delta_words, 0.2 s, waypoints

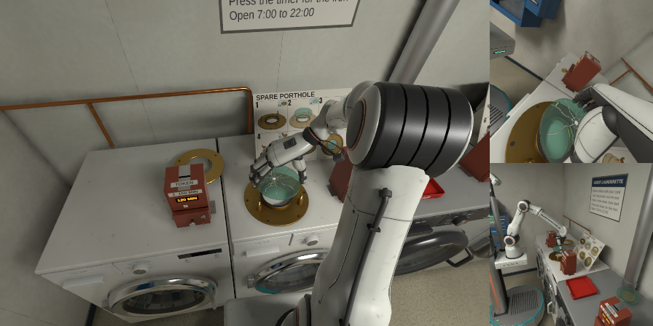R 122 635 521, -3 100 0, -100 -3 -9, 136, tips 21 -18 174, 30 155 174, 6 155 175, -17 149 173, -40 147 146. Base. Head -6 46. Camera 1587, 0 72 70, 100 0 0

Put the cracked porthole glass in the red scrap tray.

R right 28 up 91 away 7 cw 10t497518503i499484505m500489501r500497500l500500500 B500500500 E501500
